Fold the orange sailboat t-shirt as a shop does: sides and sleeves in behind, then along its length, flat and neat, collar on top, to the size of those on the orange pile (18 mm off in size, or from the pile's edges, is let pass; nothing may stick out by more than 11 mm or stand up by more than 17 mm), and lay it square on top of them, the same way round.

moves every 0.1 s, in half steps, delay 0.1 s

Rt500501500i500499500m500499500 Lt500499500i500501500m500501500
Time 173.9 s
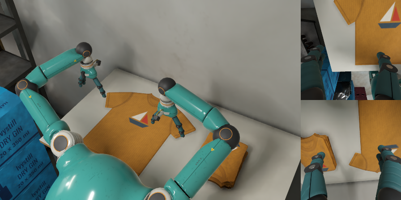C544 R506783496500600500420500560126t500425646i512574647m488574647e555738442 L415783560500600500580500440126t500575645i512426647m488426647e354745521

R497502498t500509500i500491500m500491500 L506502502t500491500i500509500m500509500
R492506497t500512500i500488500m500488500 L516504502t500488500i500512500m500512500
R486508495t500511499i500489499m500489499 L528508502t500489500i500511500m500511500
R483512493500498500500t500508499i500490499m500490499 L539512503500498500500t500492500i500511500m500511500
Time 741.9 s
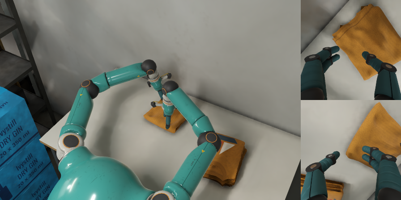C544 R506812531493599512508489599055t500463646i512536647m488536647e546770460 L499809573525595518520513403055t500537646i512464647m488464646e413770544

R502508494501524508500 L476498483500522503500
R502508494501524508500 L478500482500522503500
R502510494503524507500 L479502481499522502500
R501510496503524507500 L479502481498522503500
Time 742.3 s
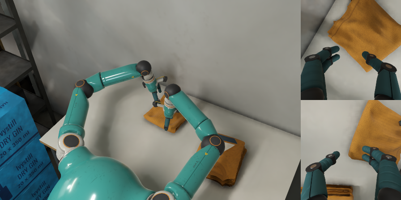C544 R506814530490598515525488596055t500463646i512536647m488536647e548771459 L494809570526595515505514401055t500537646i512464647m488464646e408769545

R501508496501524508500 L479502481498522503500
R501506496501524508500 L482504480499524502500
R500506497503524507500 L481506479499524502500
R500504497503524507500e511504488 L481506479499522502500
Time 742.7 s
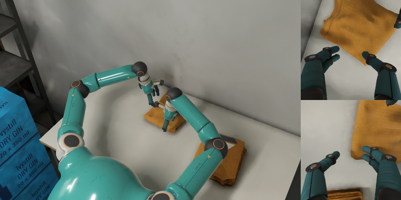C544 R506815529488598518542488590055t500463646i512536647m488536647e551774456 L490810565527596510488513402055t500537646i512464647m488464646e403770545

R501504498501524508500 L482508477499522502500
R503502500503522507500 L482508477499522502500
R501504498502512504500 L480512476499524502500
R498500499500504503500 L479508478497524500500
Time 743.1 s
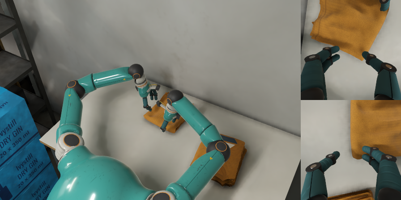C544 R507816529486596523558489581055t500463646i512536647m488536647e554775454 L485812559527596504469513406055t500537646i512464647m488464646e397770544

L479512478498522503500
L480512476499522502500
L480512476499522502500
L482512477499520502500
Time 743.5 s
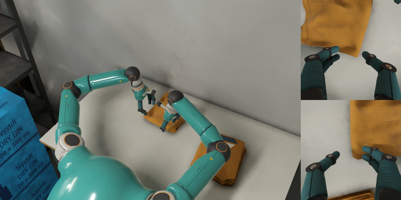C544 R506816529486596522558490581055t500463646i512536647m488536647e554775454 L481814554526596499453511412055t500537646i512464647m488464646e392771544

L485510480499518502500
L489510485499514502500
L492508487499510502500
L494506491499508502500
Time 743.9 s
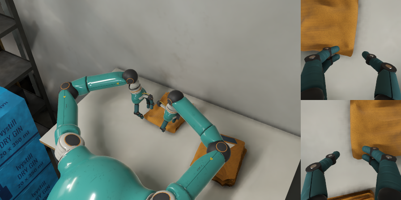C544 R506816529486596522558490581055t500463646i512536647m488536647e553775454 L478816550525597495444510418055t500537646i512464647m488464646e390771543

hold
L498500499
hold
hold
R502504501501500498500t500505500i500495500m500496500 L502504501501500498500t500496500i500504500m500504500
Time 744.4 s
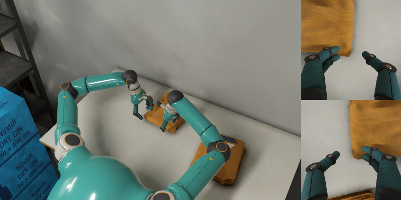C544 R506816529486596522558490581055t500463646i512536647m488536647e553775454 L478817550525597494442510419055t500537646i512464647m488464646e390771543

R503506502m500495500 L503508502t500495500i500505500m500505500
R507512505501500498500t500506500i500494500m500495500 L503510502501500498500t500495500i500505500m500505500
R508516506t500502499i500498499m500499499 L505512503501500498500t500499500i500501500m500501500
R508516506501500498500t500507498i500495499m500495499 L508514503501500498500t500492498i500506499m500506499
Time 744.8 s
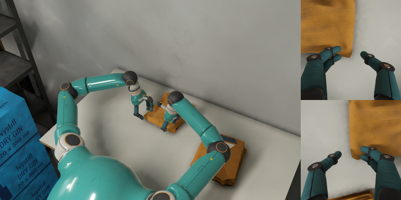C544 R507818530487596523558489581045t500469646i512531647m488532647e554776454 L478818550526597495442511419046t500532646i512469647m488469647e389772543

R507514505504500498500t500501500i500499500m500497500 L508516503502500497500t500498500i500502500m500502500
R508514503 L505514503t500493499i500505499m500505499
R506514502502500497500 L503512502502500497500t500502501i500500501m500500501
R505514503t500499500 L503512502
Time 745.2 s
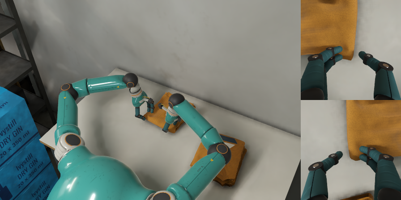C544 R509822531488596525557486581041t500470646i512529647m488529647e554778453 L480822551528596497442514419037t500527645i512472646m488473646e389774543

R503512502501500498500 L503512502502500497500
R502510501503500500500 L502510501
R500510500 L500508500
R500510500 L500508500
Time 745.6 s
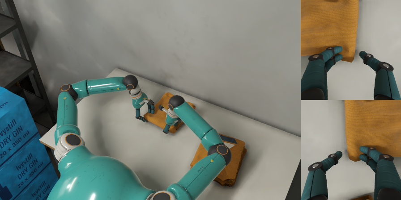C544 R510824531489596526557484580042t500470646i512529647m488529647e554779453 L480824551529596498443515420042t500530646i512471647m488471647e389775543

R500510500 L500510500
R500508500 L500510500
R500508500 L501508498
R500508500e502496501 L501506498
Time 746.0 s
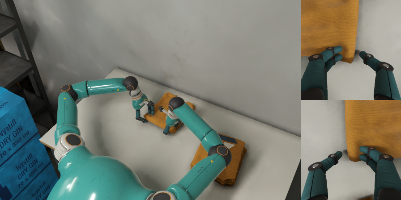C544 R510826531489596526557484580042t500470645i512529647m488529647e555780453 L480826551529596498443515419042t500530646i512471647m488471647e389776543

R500508500 L500506500
R500506500 L499506502
R500504500m500501500 L500504500
R500506500 L500506500
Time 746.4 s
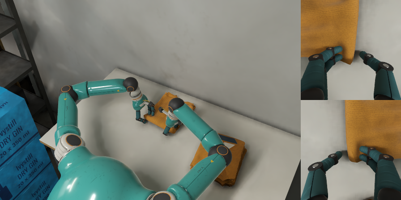C544 R510827531489596526557484580042t500470645i512529647m488529647e555780453 L480827551529596498443515419042t500530646i512471647m488471647e389777543

L500506500
R500504500
hold
L500502500m500500499
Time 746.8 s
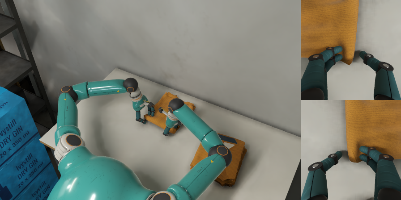C544 R510828531489596527557484580042t500470645i512529647m488530646e555781453 L480828551529596498443516420042t500530646i512471647m488471646e389777543

hold
hold
Rm500499500 Lm500499500
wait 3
R500504500t500503500i500497500m500498500 L500504500502500501500t500497500i500504500m500501501
R500506500t500505500i500494500m500495500 L500506500503500502500t500495500i500506500m500504501
R502506501t500505500 L502506501t500495500i500506500
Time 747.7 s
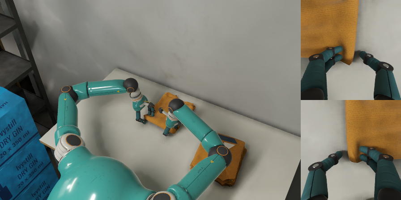C544 R510828531489596527557484580038t500472645i512527647m488528646e555781453 L480828551529596499443516420038t500528646i512474647m488471647e389777544

R502504504500500500500t500505500i500494500m500495500 L504506505t500495500i500506500m500505500
R504504505501500498500t500505500i500494500m500495500 L504506505501500498500t500495500i500506500m500506500
R504504505t500505500i500494500m500495500 L502504504504500498500t500495500i500507500m500506500
R502502504501500498500t500505500i500494500m500495500 L502504504504500498500t500495500i500507499m500505500
